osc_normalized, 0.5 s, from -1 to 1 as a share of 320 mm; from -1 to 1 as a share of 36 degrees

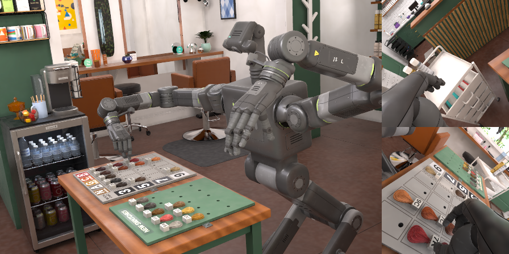R 399 -421 897, 0 7 -100, 0 100 7, 20, tips 16 23 125, 16 71 126, 7 43 70, -10 41 62, -22 40 56. L 439 432 1149, 0 0 -100, -100 0 0, 96, tips 15 12 123, 21 -106 124, 4 -106 125, -13 -107 122, -28 -104 102. Base. Camera 1007 1127 1430, -50 -83 -26, -84 53 -8

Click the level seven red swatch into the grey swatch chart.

[0.001, 0.035, -0.059, 0.033, 0.004, -0.001, 0.58, 0.000, 0.000, 0.000, 0.000, 0.000, 0.000, -0.002, 0.000, 0.003, 0.000, 0.000, 0.004, 0.000, -0.002, 0.003, -0.004, 0.002, 0.001, 0.000, -0.005, 0.000, -1.00, 0.000, 0.000, 0.000, 0.000, 0.000, 0.000, 0.000, 0.000, 0.000, 0.000, 0.000, 0.000, 0.000, 0.000, 0.000, 0.000, 0.000, 0.000]
